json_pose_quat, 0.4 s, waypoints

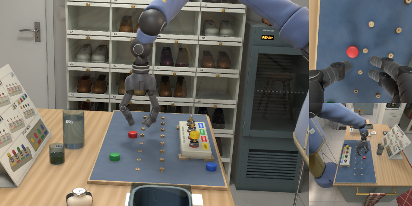R 716 -150 84, -1 0 -100, -98 -19 1, 37, tips 0 -30 177, 15 29 178, -15 29 178. Camera 563 1376 610, 6 -96 -29, -100 -8 4
{"arm": {"position": [0.716, -0.150, 0.084], "rotation": [0.005, 0.771, -0.636, -0.004], "gripper": 0.037, "thumb": [0.000, -0.030, 0.177], "index": [0.015, 0.029, 0.178], "middle": [-0.015, 0.029, 0.178]}}

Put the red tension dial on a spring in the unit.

{"arm": {"position": [0.743, -0.164, 0.061], "rotation": [0.002, 0.812, -0.584, -0.001], "index": [0.015, 0.029, 0.179]}}
